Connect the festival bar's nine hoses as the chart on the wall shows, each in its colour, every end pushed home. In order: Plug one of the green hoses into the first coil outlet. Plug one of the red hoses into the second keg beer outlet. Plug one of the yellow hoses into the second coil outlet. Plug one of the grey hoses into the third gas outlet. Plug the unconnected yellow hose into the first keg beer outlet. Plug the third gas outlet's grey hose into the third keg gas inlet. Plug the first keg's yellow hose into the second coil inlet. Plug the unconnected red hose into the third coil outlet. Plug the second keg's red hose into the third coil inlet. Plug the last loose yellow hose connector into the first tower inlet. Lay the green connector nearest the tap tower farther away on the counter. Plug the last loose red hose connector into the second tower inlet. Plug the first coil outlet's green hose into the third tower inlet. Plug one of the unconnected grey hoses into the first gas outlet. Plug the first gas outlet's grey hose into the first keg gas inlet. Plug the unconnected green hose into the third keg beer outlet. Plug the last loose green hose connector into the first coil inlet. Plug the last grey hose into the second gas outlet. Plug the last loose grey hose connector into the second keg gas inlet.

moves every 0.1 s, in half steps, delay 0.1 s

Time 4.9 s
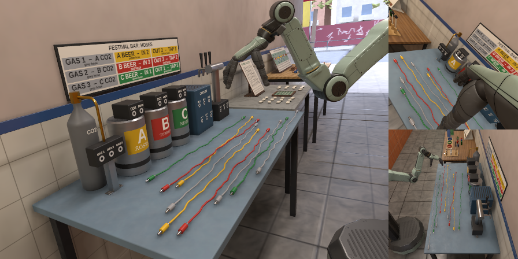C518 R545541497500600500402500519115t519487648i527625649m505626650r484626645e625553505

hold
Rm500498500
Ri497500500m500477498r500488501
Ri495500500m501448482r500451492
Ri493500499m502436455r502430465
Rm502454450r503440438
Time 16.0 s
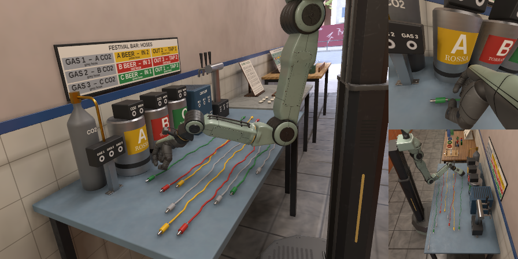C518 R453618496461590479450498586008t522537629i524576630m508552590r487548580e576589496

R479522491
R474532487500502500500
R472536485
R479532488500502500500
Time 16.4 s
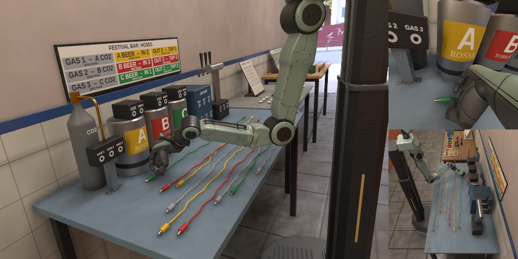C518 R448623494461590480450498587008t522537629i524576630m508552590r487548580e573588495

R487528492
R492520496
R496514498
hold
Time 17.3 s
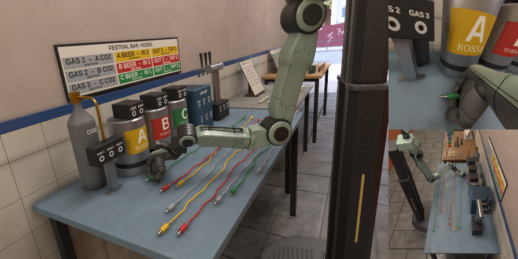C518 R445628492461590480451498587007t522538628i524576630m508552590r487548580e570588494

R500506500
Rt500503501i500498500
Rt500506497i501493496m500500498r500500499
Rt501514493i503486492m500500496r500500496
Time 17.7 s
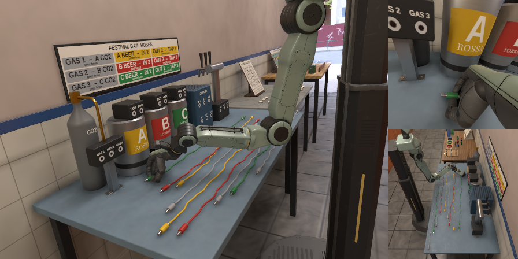C518 R445628492461590480451498587004t523540628i524573631m508552589r487548580e570588494

Rt502520489i504480488
Ri504482490m500500496r500500496
R501506502t502521489i503482490m500500496r500500497
Rm500500496r500500497
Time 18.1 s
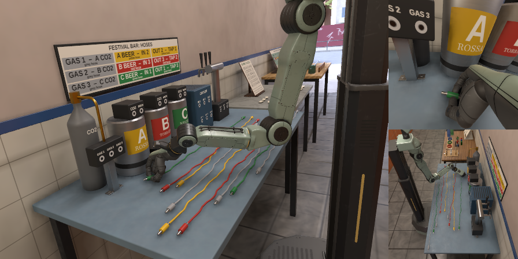C518 R445628492461590480451498587000t523541627i525569628m508552585r487548576e570588494

R501504502m500500496r500500497
Ri503482490m500500496r500501497
R501506502
Rm500500497r500501497
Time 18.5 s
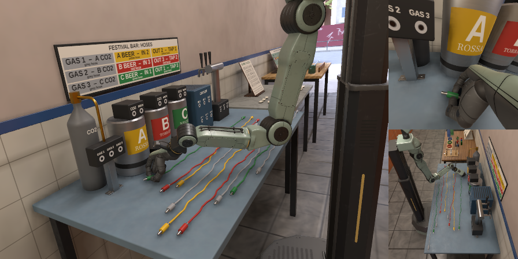C518 R445628492461590480451498587000t523542628i525570629m508552580r487549572e570588494

hold
Rm500501498r500501498
hold
Rm500501499r499502499
hold
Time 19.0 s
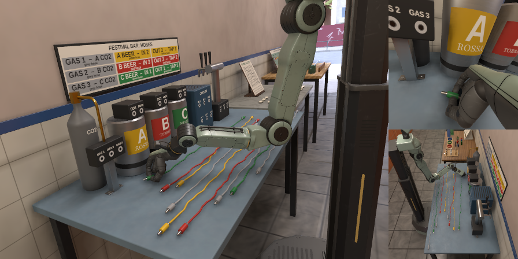C518 R445628492461590480451498587001t523542627i525570629m508553576r487550568e570588494

R506490505
R514468510501502502500
R527440517503506508500t502518490i503484492r500500499
R542420524505510511500t502514493i502488495m500501498r500501498
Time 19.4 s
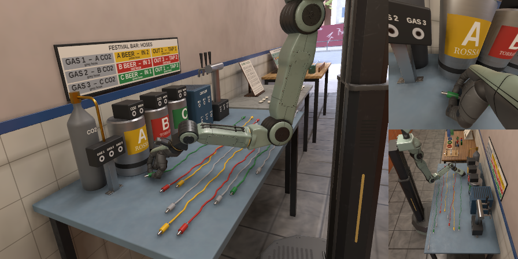C518 R447624494460589481452497588001t523542628i525570629m508554576r486552568e571588495

R553410529508514514500t501514493m500501499r500500499
R557404535507516517500t502516491i503486493
R559404544508518519500t502519490i503483491
R558406550508518521500t503521488i503481489
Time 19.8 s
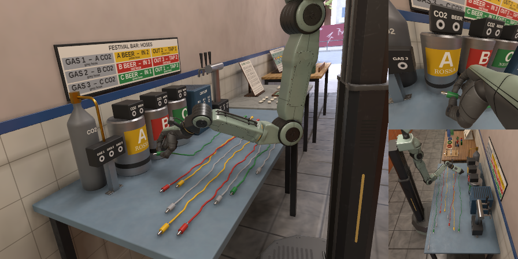C518 R458603501448585490463488592001t523542628i526570630m508555575r486552566e581590496

R556412558507520524500r500500501
R555418567507522524500t502521488
R553426575505524524500m500499501
R552434586502524523500
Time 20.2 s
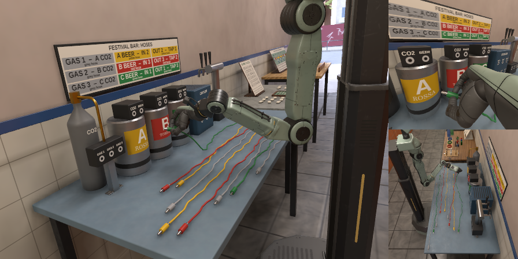C518 R470584515433574503480478595001t523542628i524570629m508555575r486552567e591591498

R550448597500526520500
R548462606497526517500
R546480610492526513500
R544498613487526507500
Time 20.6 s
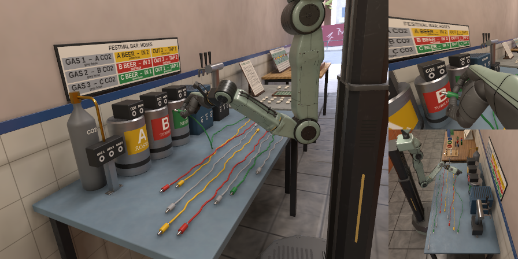C518 R480573537425565514500479598001t523542628i524570629m508554576r486552567e599591499

R542512615486524500500
R543524612485524496500
R542534607484524492500
R541542606483522487500
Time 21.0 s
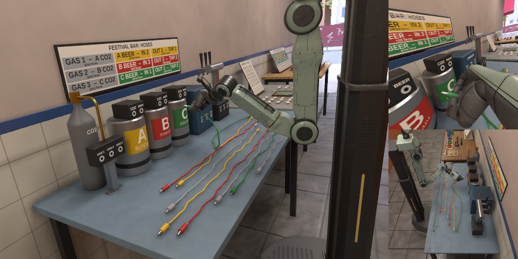C518 R490577562428567519517490598001t523542628i524570629m508554576r486552567e598591498

R543550605481520484500
R545556601482520481500
R545560598482520481500
R546562595483518480500
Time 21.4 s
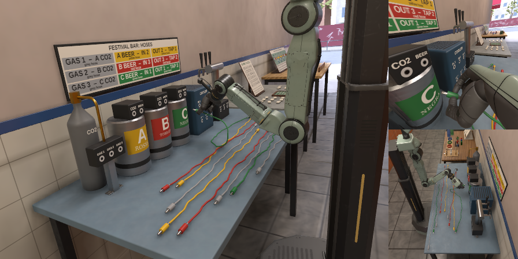C518 R499588584439577518530502595001t523542628i524570629m508554576r486552567e590591501

R547564594484518477500
R546564592484518477500
R539560585486516480500
R531552574488514484500
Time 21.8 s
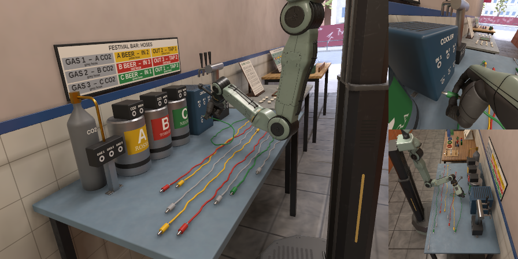C518 R510603604453587514543508590001t523542628i524570629m508554576r486552567e583589510

R519540558493510487500
R505528545496506491500
R496516530
R493508515500500497500
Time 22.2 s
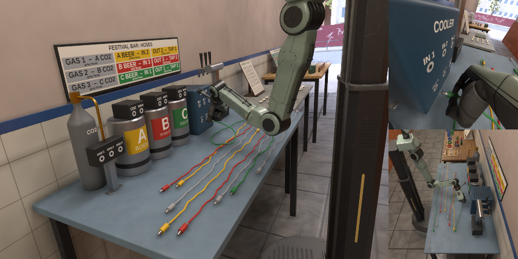C518 R513611616461591512549510587001t523542628i524570629m508554576r486552567e577587519

R495502506i504482490
R497500502t502517490i503486493m500501499r500500499
Rt502513493i502490496m500501498r500501498
Rt501509495i501493497
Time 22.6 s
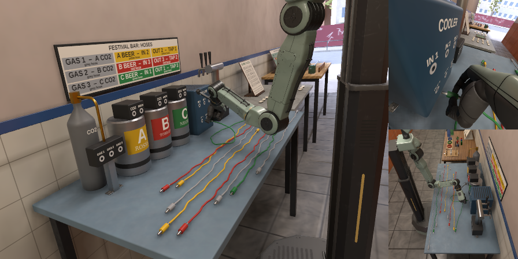C518 R512611617462592512549509587001t523542628i525570630m508554575r486552567e576587520

Rr501500500
Rm500500501
hold
R497502502
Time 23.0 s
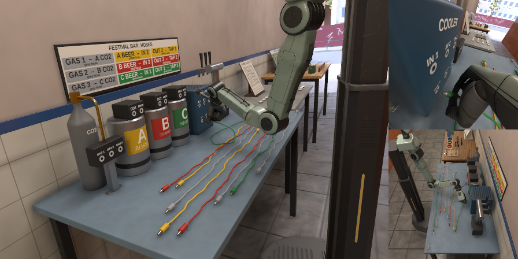C518 R512611617462592512549509587002t523542628i524571630m508555574r487552566e576587520

R494504509
R490506514
R489502513
R490500507
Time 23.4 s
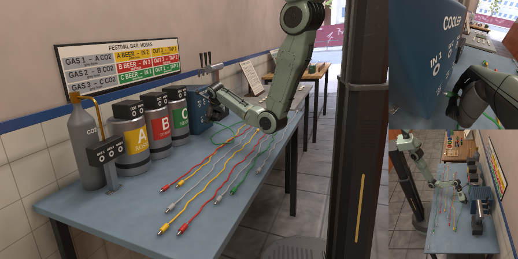C518 R511613619462592512548509587002t523542628i524571630m508555575r487552566e575586522

R491498504
R491498501499504498500
R492496499497508495500
R490494497496512491500
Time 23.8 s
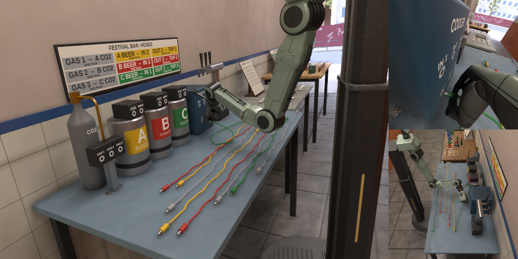C518 R509612620463592512550509586002t523542628i524571630m508555575r487552566e573585523

R490494497495514489500t501511494i502489495m500499501r499500501
R492496499494512492500t501513493i502487494
R490496500497506495500t502515492i503485492
R491498501t502517491i503483491
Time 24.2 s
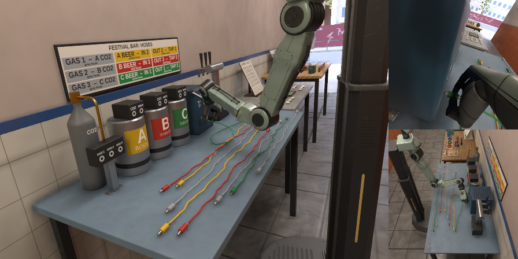C518 R508611619470595512559509581001t523542627i524571630m508554576r486552567e568583527

R492498506t503519489i504481489
R491498509t503520488
R490500503i498481488
R493502500
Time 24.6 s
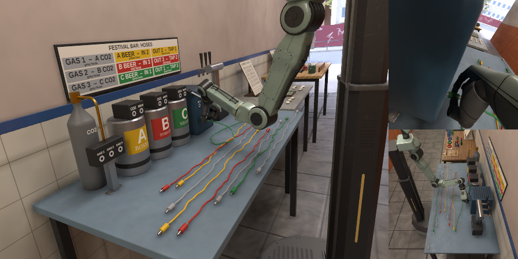C518 R507611620470595511559509580000t520543627i525570630m508554576r486552567e566582528

hold
hold
hold
R498502504502496503500
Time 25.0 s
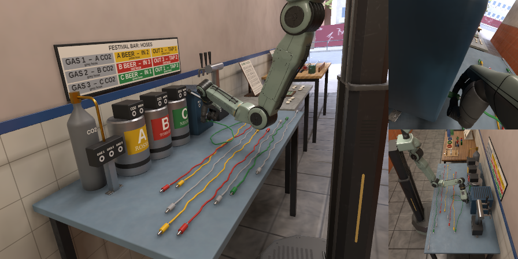C518 R507611620470595511559509581000t521543627i524570630m508554576r486552567e566582528

R496504505503494505500
R490502507
R483500510501498502500
R477498512
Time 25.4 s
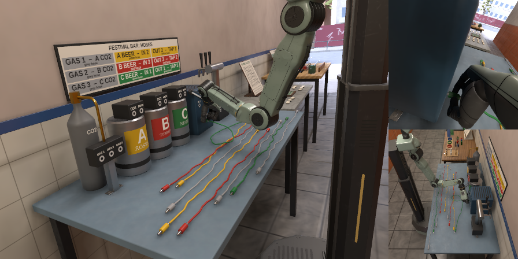C518 R506611621468594512556509582000t520543627i524570629m508554576r486552567e567583527

R475494513
R473496514t506519490
R472496513500498500500
R475498513
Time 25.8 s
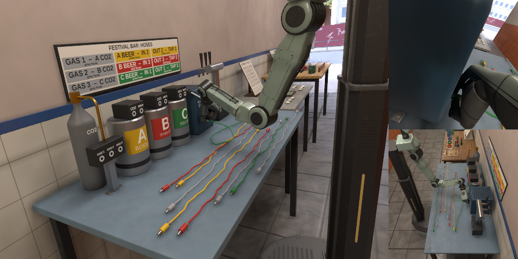C518 R505611622468594512557509582000t517543626i524570629m508554576r486552567e566582528

R478500511
R489500505
R503500498
R510500493
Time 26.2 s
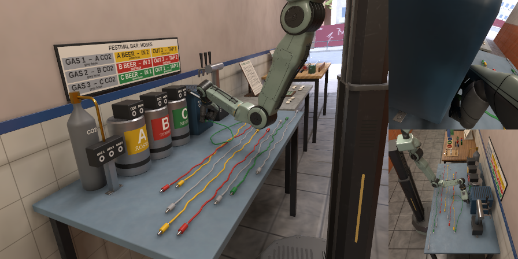C518 R504611622467594512556509582000t517543626i524570630m508554576r486552567e566582528

R511500492
R511500492
R511500495
hold
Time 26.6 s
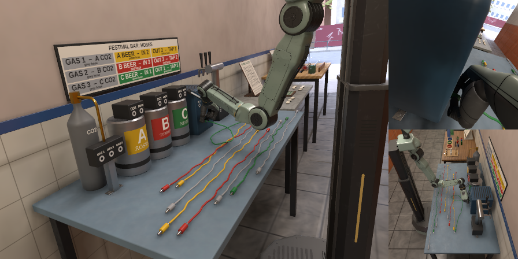C518 R504611621467594512555509583000t520543627i524570630m508554576r486552567e567583527

hold
R503500498t503515493i503485492
R498500501t501505498i501495498
Rt501500500i500499500
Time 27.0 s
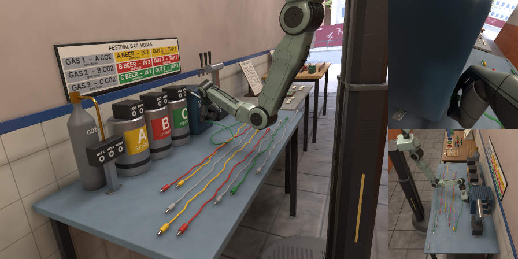C518 R505611621468594512556509583000t519542627i524570630m508554576r486552567e567583528

Rt501499500i500501500
R503498498
R507492495t501500499i500501499
R511484495t501498499i500502499
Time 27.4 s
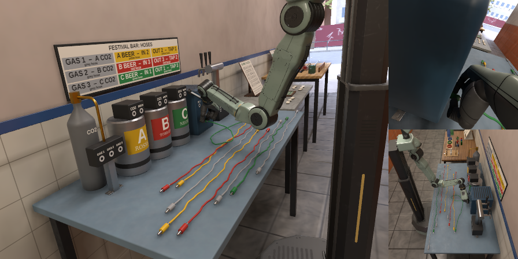C518 R505611621468594512556509583003t520540628i524572631m508554576r486552567e567583528

R516478491t500497499i499503499
R518472480500498500500t500498501i499503500m500499503r500499503
R519468464501494502500t501498502m500500507r500499506
R510468439502484503500i500501501m500500507r500499506
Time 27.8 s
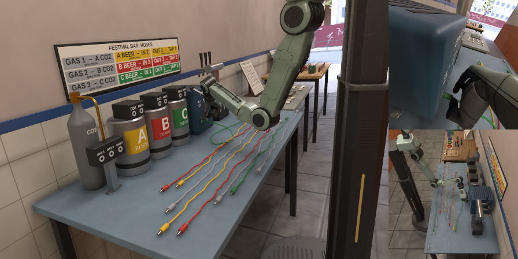C518 R508606618467594512555509583006t520538627i524575630m508553578r486551569e568583526

R500472414501472504500m500500507r500499506
R489482395502466506500m500499506r501498505
R479490385502462506500t501500500m500499505r501498505
R472498382502460506500m500500503
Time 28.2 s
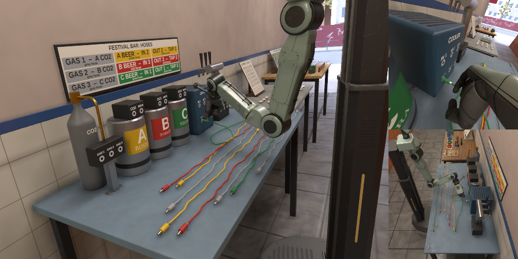C518 R508600598462592506536508593008t521537628i524576630m508552587r486549577e577588515

R468502386503460508500m500500502r500499502
R466506387503458508500
R464508388505458507500
R464510388503458505500
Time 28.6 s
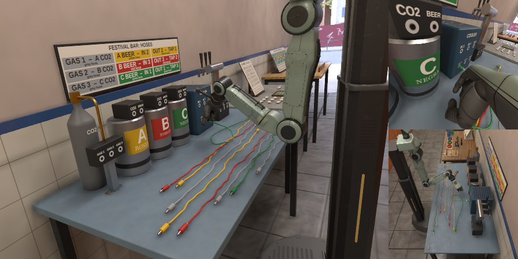C518 R501601572457590497506506600007t522537628i524576631m508552589r487548579e589590503

R461512387502458506500
R460512389502458506500
R460512389502458503500
R459514387502458503500
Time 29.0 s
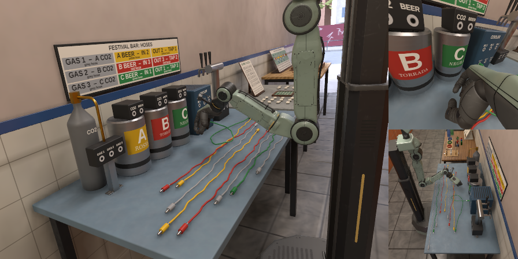C518 R493603547457590487476502597007t522537628i524576631m508552589r487548579e599591497

R459514387501458504500
R457514388500458503500
R456514387501460502500
R456516384501460502500
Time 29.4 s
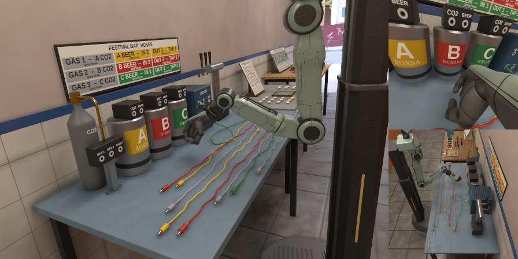C518 R484606522462590477447499585007t522537628i524576631m508552589r487548579e603590497

R456516384500460500500
R454518383498462501500
R453520386498464501500
R460524399498470501500
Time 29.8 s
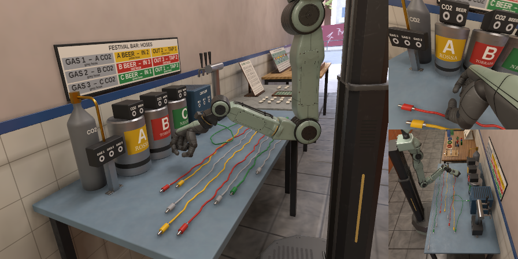C518 R475609497469590469426498567007t522537628i524576631m508552589r487548579e599591499

R465528417500476500500
R471528439498486501500
R481526460
R488520477
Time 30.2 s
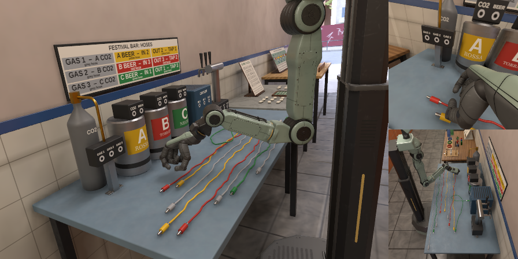C518 R469615480474590465417498556007t522537628i524576631m508552589r487548579e593591499

R493512487
R497508495
hold
hold
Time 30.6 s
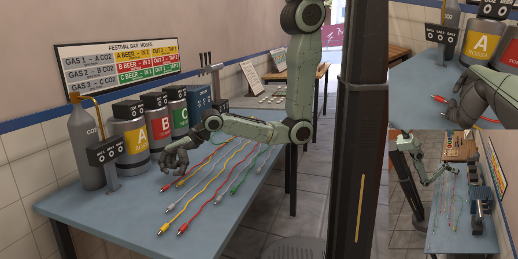C518 R467618478474590465417498556007t522537628i524576631m508552589r487548579e592591498

hold
R493510490
R486522480
R481530474
R481534474500502500500
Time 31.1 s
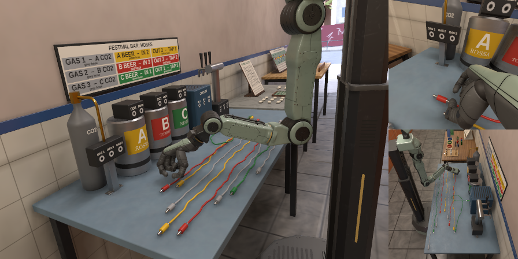C518 R466620476474590464417498556007t522537628i524576631m508552589r487548579e590591498

R485532479500502500500
R491528487
R495522493
R498514497
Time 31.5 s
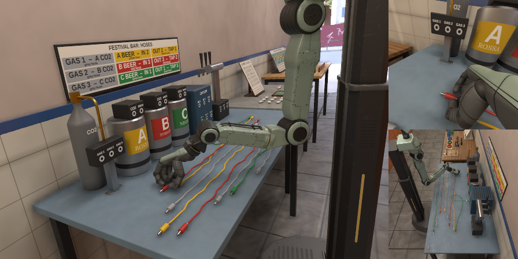C518 R462627471474590465417498556007t522537628i524576631m508552589r487548579e587590497

R499508498
Rt500499501
hold
Rt500499502
Ri500498500
Rt499503501i500495500
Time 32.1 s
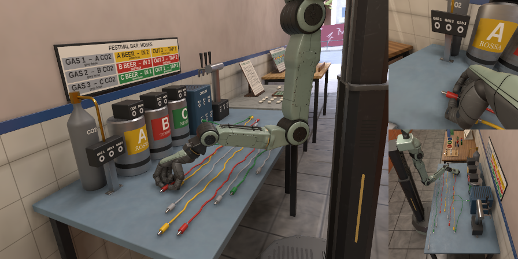C518 R462628471474590464417498556007t523538628i524576630m508552589r487548579e587590497

hold
Ri500495500
R500506500t499498501i500499500
Rt500506498i501492496m500500498r500500498
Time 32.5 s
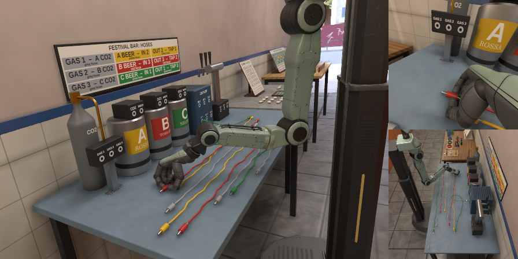C518 R462628470474590464417498556003t523540628i524571631m508552589r487548579e587590497

Rt501514493i503485491m500500496r500500496
Rt502521489i504480487
Rt502520490i504482489m500500496r500500496
Rt502521490i504481489m500500496r500500497
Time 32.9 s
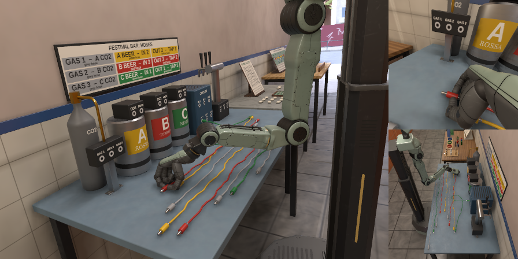C518 R462628470474590465417498556001t523541627i525569629m508552586r487548576e587590497

Rm500500496r500500497
Rm500500496r500501497
Rm500500496r500501497
hold
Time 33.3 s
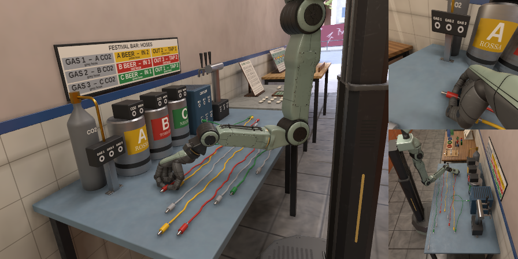C518 R462628470474590465417498556000t523541627i525569630m508552580r487549572e587590497

Rm500501497r500501497
hold
hold
R498504501t503521489m500501499r500502499
R498496501e500490500
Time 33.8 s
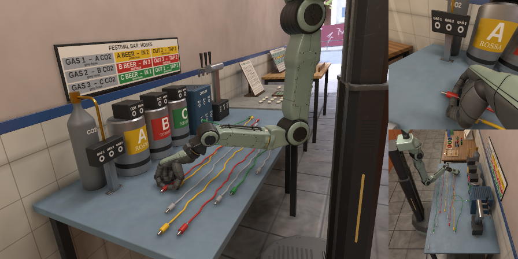C518 R462628470474590465417498556001t523541627i525569630m508553577r487550568e587590497

R500484500e500478500
R500468500t503519490i504482489m500500499e500466500
R501458502t502515493i503486492m500500498r499501499e500460500
R501448502t501511495i502490495m500501497r499501498e500458500
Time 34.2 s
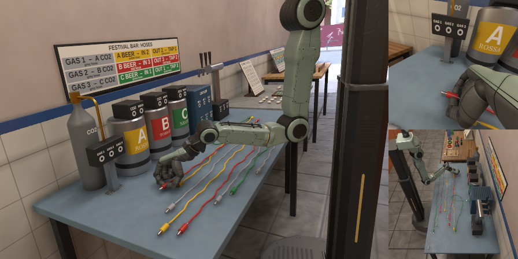C518 R462625470474590465417498556001t523541627i524569630m508554576r487552568e587586497

R500448500t501509496i501492496m500501499e499458498
R499456498r500499500e499458498
R500460500m500499501e500458500
R500458500e500458500
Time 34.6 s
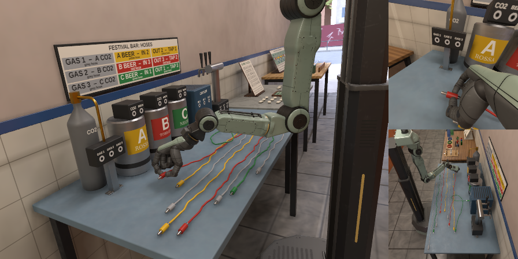C518 R462614471474590465417498556002t522541628i524569630m508555574r486552566e587577497

R500458500e500458500
R500460500e500458500
R500460500e500458500
R500458500e500458500
